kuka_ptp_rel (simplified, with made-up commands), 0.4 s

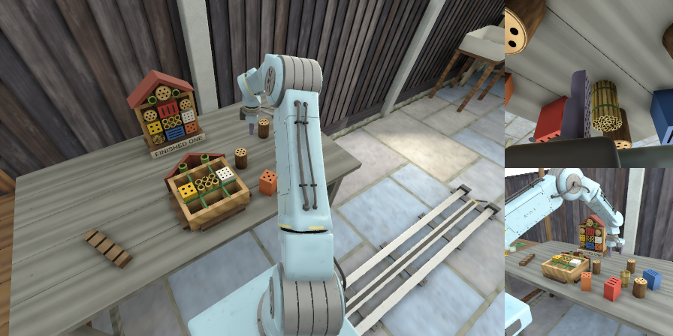R joints 31 51 16 75 -32 66 -86, 633 -241 124, -1 1 -100, 82 -57 -1, 64. Torso joints 530. Base. Camera 7 143 716, 57 -35 -74, -53 -85 0

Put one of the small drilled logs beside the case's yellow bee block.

PTP_REL {A1 1.17, A2 10.10, A3 -3.10, A4 -22.27, A5 -1.96, A6 13.91, A7 -5.55}
